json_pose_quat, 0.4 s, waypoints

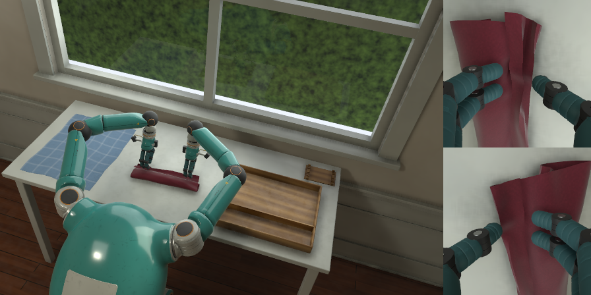R 559 -89 37, -20 0 -98, -98 -2 20, 29, tips 0 -24 146, 12 22 147, -12 22 147. L 542 117 39, -22 0 -98, 98 1 -22, 29, tips 0 24 145, 12 -22 146, -12 -22 146. Base. Camera -709 -501 1403, 73 16 -67, 28 -96 8
{"right": {"position": [0.559, -0.089, 0.037], "rotation": [0.072, 0.710, -0.696, -0.073], "gripper": 0.029, "thumb": [0.000, -0.024, 0.146], "index": [0.012, 0.022, 0.147], "middle": [-0.012, 0.022, 0.147]}, "left": {"position": [0.542, 0.117, 0.039], "rotation": [0.076, -0.698, -0.707, 0.078], "gripper": 0.029, "thumb": [0.000, 0.024, 0.145], "index": [0.012, -0.022, 0.146], "middle": [-0.012, -0.022, 0.146]}, "base": [0.000, 0.000, 0.000]}

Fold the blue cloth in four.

{"right": {"position": [0.578, -0.088, 0.059], "rotation": [0.071, 0.710, -0.696, -0.073], "gripper": 0.030, "thumb": [0.000, -0.024, 0.145], "index": [0.012, 0.023, 0.147], "middle": [-0.012, 0.023, 0.147]}, "left": {"position": [0.562, 0.118, 0.060], "rotation": [0.075, -0.698, -0.708, 0.077], "gripper": 0.031, "index": [0.012, -0.023, 0.146], "middle": [-0.012, -0.023, 0.146]}}
